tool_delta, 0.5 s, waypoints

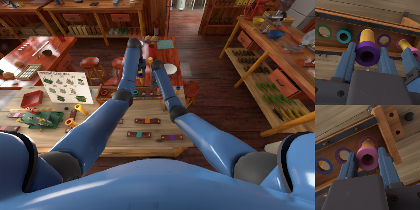R 12 623 570, 6 98 17, 96 -1 -26, 36. L -123 538 609, 3 100 5, 100 -3 -3, 38. Base. Head 0 57. Camera 1674, 0 84 54, 100 0 0

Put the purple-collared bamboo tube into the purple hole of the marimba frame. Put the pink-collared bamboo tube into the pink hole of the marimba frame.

R494499532500500500490 L500500500500500500491 B500500500
